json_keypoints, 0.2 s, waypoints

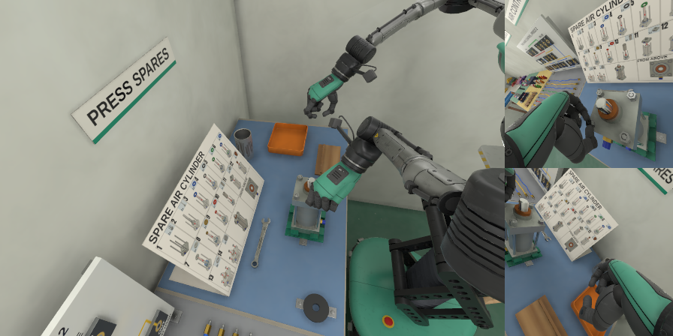R 480 -227 230, -1 1 -100, 90 43 0, 8, tips 17 30 106, 18 64 108, 6 44 74, -10 40 66, -21 39 60. L 442 77 183, 0 0 -100, -71 -70 0, 2, tips 17 -34 106, 18 -58 107, 7 -43 68, -10 -40 60, -21 -40 54. Base. Camera 475 452 729, 25 -63 -74, -96 -26 -10
{"right": {"points": [481.1, -228.1, 349.6, 467.5, -232.9, 229.7, 493.1, -220.8, 229.6], "thumb": [17.1, 30.4, 106.3], "index": [17.6, 63.6, 107.7], "middle": [6.5, 43.8, 73.9], "ring": [-9.7, 40.5, 66.2], "little": [-21.5, 39.1, 59.5]}, "left": {"points": [441.5, 76.7, 302.6, 434.1, 69.0, 182.6, 449.6, 84.3, 182.6], "thumb": [17.2, -33.9, 105.8], "index": [18.5, -58.0, 106.9], "middle": [6.7, -43.3, 67.7], "ring": [-9.9, -40.2, 60.1], "little": [-21.0, -39.6, 54.4]}, "base": [0.0, 0.0, 0.000]}

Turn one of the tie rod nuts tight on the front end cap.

{"right": {"points": [481.4, -227.7, 349.5, 468.0, -232.6, 229.5, 493.3, -220.6, 229.4], "thumb": [17.3, 30.5, 106.3], "index": [17.5, 63.5, 107.5], "middle": [6.4, 43.1, 73.4], "ring": [-9.7, 40.4, 65.9], "little": [-21.1, 39.2, 59.0]}, "left": {"points": [443.8, 78.0, 303.3, 435.3, 74.0, 183.3, 454.0, 81.5, 183.4], "thumb": [18.3, -42.8, 101.8], "index": [19.4, -50.0, 102.8], "middle": [6.7, -43.3, 64.7], "ring": [-10.2, -40.7, 57.4], "little": [-21.0, -40.2, 52.4]}, "base": [0.1, -0.1, 0.000]}
